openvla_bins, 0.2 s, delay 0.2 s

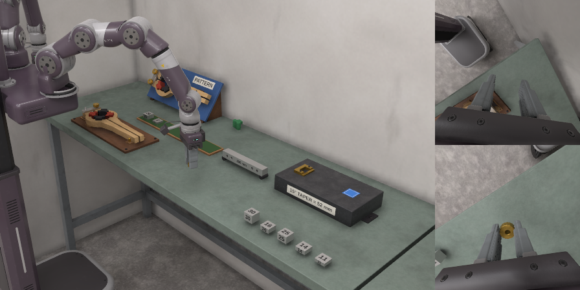R -89 61 1808, 0 90 43, -38 -40 84, 26. L -778 -304 2366, 0 90 44, 4 -44 90, 44. Base. Camera 961, 0 -90 -44

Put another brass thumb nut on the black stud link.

99 112 160 129 72 101 0 128 128 128 128 128 128 118 128 128 128
